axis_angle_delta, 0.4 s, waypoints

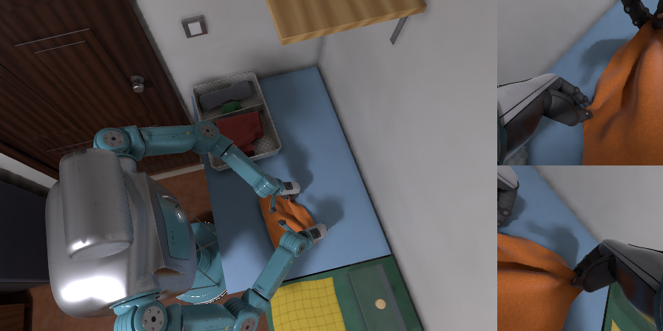R 581 -138 846, 4 0 -100, 100 7 4, 2, tips 13 35 125, 20 51 125, 5 52 126. L 552 48 817, -3 0 -100, -100 0 3, 2, tips 20 -35 125, 28 -50 125, 5 -54 125. Base. Camera 363 -256 2044, 5 37 -93, 95 -32 -7

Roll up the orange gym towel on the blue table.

right position: 0.0 0.0 0.0; rotation: 0.12 -0.08 0.99 0.1; gripper: 0.0; thumb: 0.6 3.0 -1.2; index: 0.0 -1.8 -0.9; middle: 0.0 -1.1 -0.6
left position: -0.1 0.1 -0.3; rotation: 0.16 0.99 -0.02 0.2; gripper: 0.0; thumb: -0.2 -2.9 -1.3; index: -0.8 1.4 -0.6; middle: 0.0 0.7 -0.3
base: 0.0 0.0 0.0
